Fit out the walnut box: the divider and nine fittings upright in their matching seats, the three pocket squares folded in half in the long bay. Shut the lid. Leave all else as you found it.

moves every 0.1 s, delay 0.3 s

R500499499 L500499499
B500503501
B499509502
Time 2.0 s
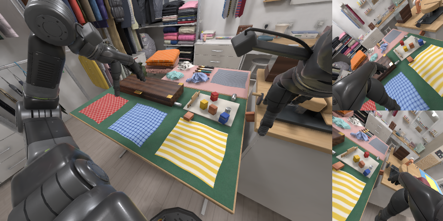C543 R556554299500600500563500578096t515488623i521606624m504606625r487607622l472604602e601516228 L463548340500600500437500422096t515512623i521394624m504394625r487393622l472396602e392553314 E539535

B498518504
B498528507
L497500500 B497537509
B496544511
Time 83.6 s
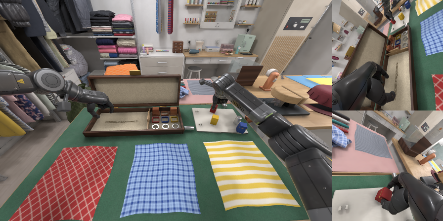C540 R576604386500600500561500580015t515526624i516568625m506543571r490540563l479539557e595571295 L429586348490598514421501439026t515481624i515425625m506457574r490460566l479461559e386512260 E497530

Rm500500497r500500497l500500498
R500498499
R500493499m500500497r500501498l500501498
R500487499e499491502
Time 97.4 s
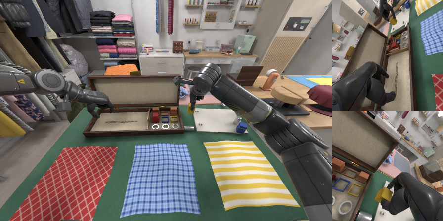C540 R532587365500600500511500599016t515525624i515566625m507545562r490543556l478542551e592567298 L429586348490598514421501439026t515481624i515425625m506457574r490460566l479461559e386513260 E497530

R478521501501495501500
R491527500500497501500
R498525499
R501519499
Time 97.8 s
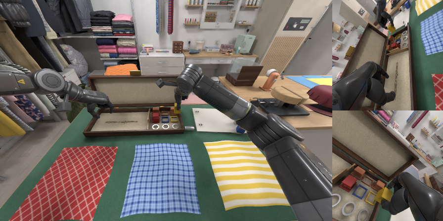C540 R515590367500600500497500600016t515525624i515566625m507545562r490543556l478542551e581567303 L430586348490598514421501439026t515481624i515425625m506457574r490460566l479461559e387512260 E497530

R501512499
R502505499
R501501499
hold
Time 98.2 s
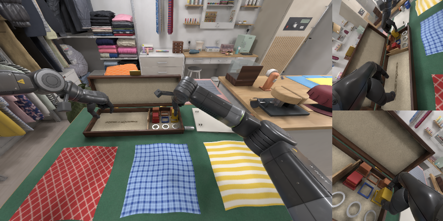C540 R513600367500600500496500600016t515525624i515566625m507545562r490543556l478542551e580573302 L429586348490598514421501439026t515481624i515425625m506457574r490460566l479461559e386512260 E497530

hold
R501499499
R501501500
R501502500500499500500
R501503499
R501503499
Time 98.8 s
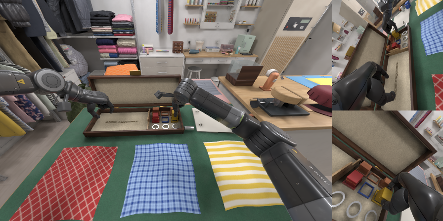C540 R513601367500600500496500600016t515525624i515566625m507545562r490543556l478542551e580574301 L429586348490598514421501439026t515481624i515425625m506457574r490460566l479461559e387512260 E497530

R501503499
R501503499
R501503499
R501503499
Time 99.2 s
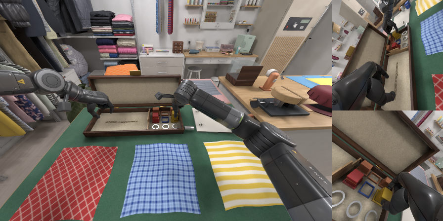C540 R513602367500600500495500600016t515525624i515566625m507545562r490543556l478542551e580574301 L429586348490598514421501439026t515481624i515425625m506457574r490460566l479461559e387512260 E497530

R501503499
R501503499
hold
hold
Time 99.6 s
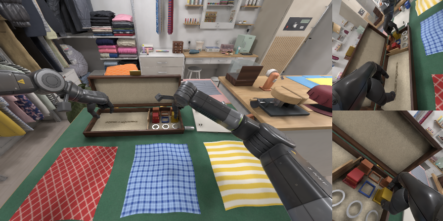C540 R514604367500600500495500600016t515525624i515566625m507545562r490543556l478542551e580575301 L429586348490598514421501439026t515481624i515425625m506457574r490460566l479461559e387512260 E497530

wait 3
R501500499
hold
hold
R501499499t500507499i501493499
Rt500499500i500499500
Ri500501500
Rt500499500i500501500
Rt500498500i500502500
Rt500498500i500502500
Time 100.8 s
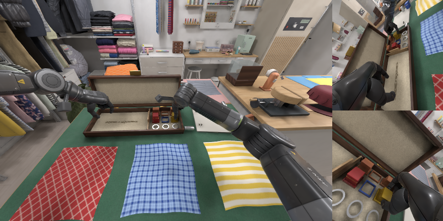C540 R514605367500600500495500600018t514523624i515567626m507545562r490543556l478542551e580576301 L429586348490598514421501439026t515481624i515425625m506457574r490460566l479461559e387512260 E497530

Rt500498500i500502500
Rt500499500i500503500m500499504r500499502l500499501
R501495499t501500500m500498507r500498506l501498505
R501490499m500499509r500499504l500499504
R502482499r500497504l500499503
R503475499m499501505r500498504l500500502
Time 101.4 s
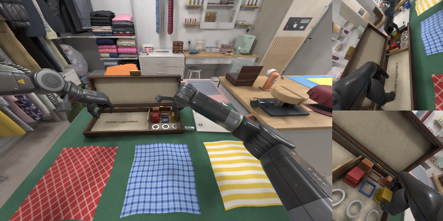C540 R514605367500600500495500600022t514521624i515571626m507544565r490543557l478541551e580576301 L429586348490598514421501439026t515481624i515425625m506457574r490460566l479461559e387512260 E497530

R514475498500497500500e511487499
R530483497500493500500l500500502e528493491
R546492496500491500500m500500501r500500502e540498484
R553497495500489501500l500500502e543501479
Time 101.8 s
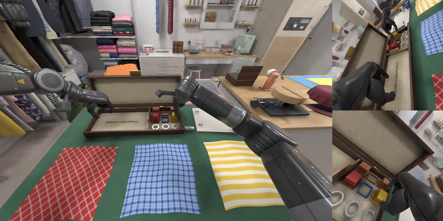C540 R514597367500600500494500600022t515521624i515573626m506543573r490539563l478540556e580573301 L429586348490598514421501439026t515481624i515425625m506457574r490460566l479461559e387512260 E497530

R555497495500489501500r500501501e543501476
R554498495500488500500r500501501e539500475
R554499495500488500500l501500501
R554497495500488500500
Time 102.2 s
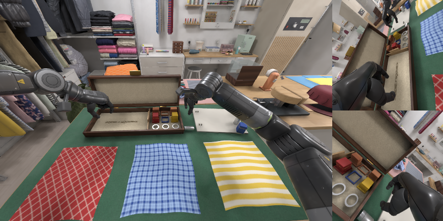C540 R533594366499600500480500598022t515521624i515573626m506543574r490539565l478540558e595571296 L429586348490598514421501439026t515481624i515425625m506457574r490460566l479461559e386513260 E497530

R555498495500489500500l501499501
R554498495500489500500
R554499495500488500500t500499501i500501500
R554498495500488500500
